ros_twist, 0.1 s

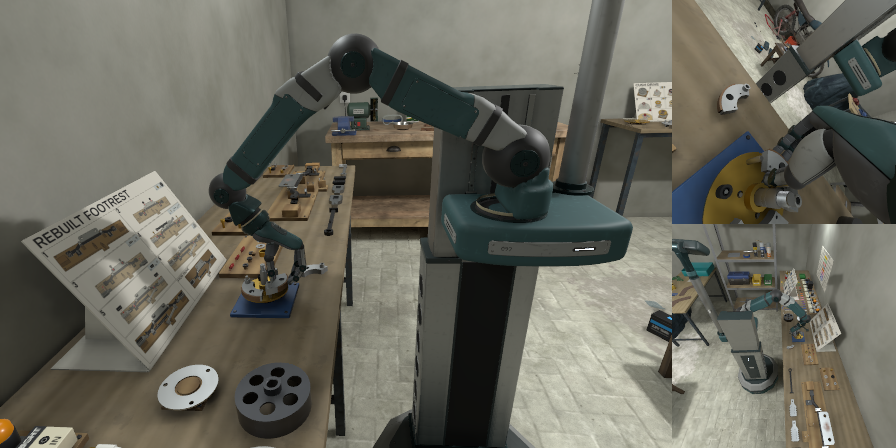R 38 -458 56, 13 -1 -99, -14 99 -3, 22, tips 13 16 126, 20 53 125, 4 52 124. Base. Camera 794 -277 508, -92 -8 -39, -7 100 -4

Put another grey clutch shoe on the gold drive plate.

twist: {linear: {x: 0.000, y: 0.000, z: 0.000}, angular: {x: 0.00, y: 0.00, z: 0.00}}
gripper: {position: 0.036}
thumb: {thumb_x: 0.016, thumb_y: -0.058, thumb_z: -0.010}
index: {index_x: 0.011, index_y: 0.016, index_z: 0.000}
middle: {middle_x: 0.000, middle_y: 0.000, middle_z: 0.000}
cmd_vel: {linear: {x: 0.000, y: 0.000}, angular: {z: 0.00}}
